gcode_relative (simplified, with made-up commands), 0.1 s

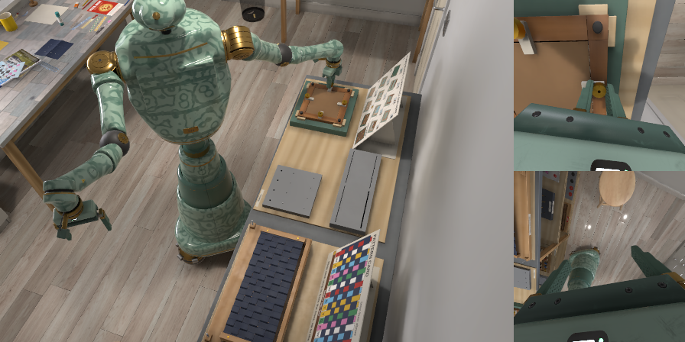R 576 -360 402, 0 1 -100, 0 -100 -1, 110. L -177 709 86, -1 -1 -100, -68 73 0, 23. Base. Camera 1355 40 1510, -61 10 -79, 24 97 -6

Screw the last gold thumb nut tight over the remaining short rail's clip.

T2 G91 G1 X0.0 Y0.0 Z0.0 A0.0 B0.0 C0.0 S14.5
